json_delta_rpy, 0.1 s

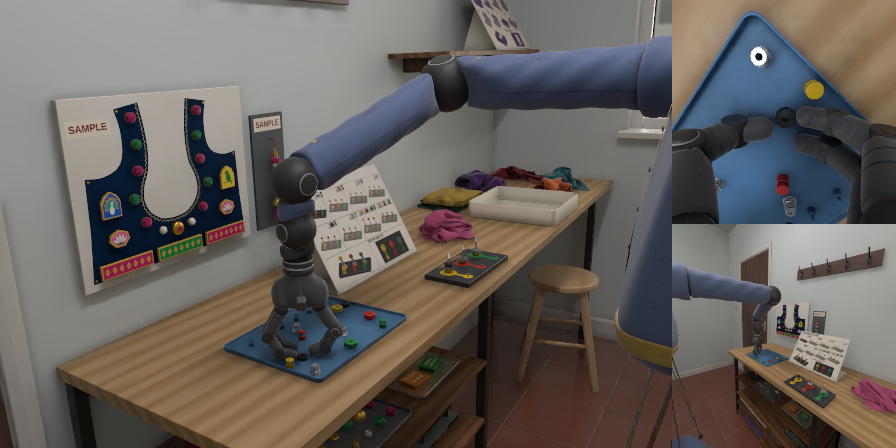R 752 108 11, 0 0 -100, 76 64 0, 21, tips 0 -22 159, 15 21 160, -15 21 160. Camera 3 915 581, 61 -75 -26, -78 -62 -4

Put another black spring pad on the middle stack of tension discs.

{"arm": {"grip": 0.08}}
